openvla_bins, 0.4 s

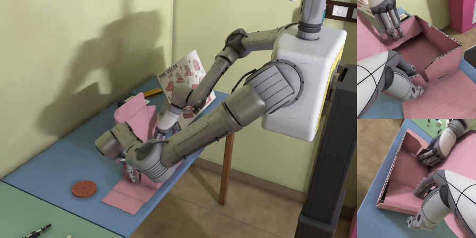R -44 104 1753, 2 75 66, -71 48 -51, 57, tips 13 19 134, 24 89 136, 7 95 135, -11 95 131. L -178 242 1616, 8 92 39, -48 38 -79, 0, tips 17 -42 134, 26 -56 135, 7 -55 133, -12 -55 130. Base. Camera 1051, 3 -86 -51

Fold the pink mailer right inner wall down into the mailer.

120 128 133 126 92 115 149 128 112 129 129 132 128 128 125 129 128 125 128 128 128 128 128 128 128 0 128 128 128 128 128 128 128 128 128 128 128 128 128 128 128
